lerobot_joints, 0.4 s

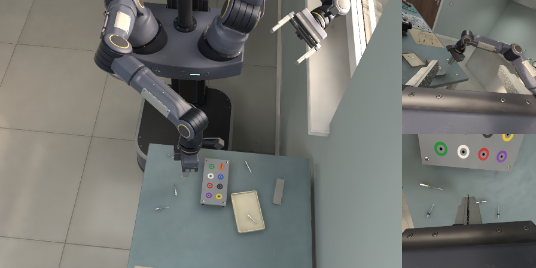R joints -13 74 41 55 111 -76 -44, 600 77 59, 20 -6 -98, 96 20 18, 1. L joints -2 -23 -63 122 51 86 80, 273 345 319, 73 -68 -7, -60 -69 41, 110. Torso joints 521. Camera 1257 160 1396, -51 -3 -86, -10 100 2
{"right_j1.pos": -13.4, "right_j2.pos": 74.4, "right_j3.pos": 41.4, "right_j4.pos": 55.2, "right_j5.pos": 110.5, "right_j6.pos": -76.4, "right_j7.pos": -44.5, "right_grip.pos": 1, "left_j1.pos": -1.6, "left_j2.pos": -23.2, "left_j3.pos": -63.5, "left_j4.pos": 121.8, "left_j5.pos": 51.1, "left_j6.pos": 86.0, "left_j7.pos": 79.5, "left_grip.pos": 100, "t1.pos": 521.1}

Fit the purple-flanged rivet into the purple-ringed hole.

{"right_j1.pos": -2.9, "right_j2.pos": 72.2, "right_j3.pos": 47.8, "right_j4.pos": 62.2, "right_j5.pos": 116.8, "right_j6.pos": -56.5, "right_j7.pos": -34.6, "right_grip.pos": 4, "left_j1.pos": -1.3, "left_j2.pos": -23.5, "left_j3.pos": -62.8, "left_j4.pos": 121.6, "left_j5.pos": 51.1, "left_j6.pos": 86.0, "left_j7.pos": 80.1, "left_grip.pos": 100, "t1.pos": 518.7}
